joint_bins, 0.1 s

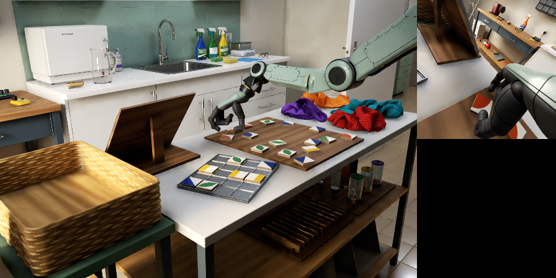R joints -11 45 46 32 -68 -37, 760 260 39, -16 15 -98, 69 72 0, 31, tips 22 22 130, 22 91 132, 8 53 89, -14 48 80. Torso joints 673. Base. Camera -402 1028 488, 82 -48 -32, -51 -86 -2

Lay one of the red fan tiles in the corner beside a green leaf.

128 128 126 129 130 127 70 128 128 128 128 128 128 128 128 128 128 128 128 128 128 128 128
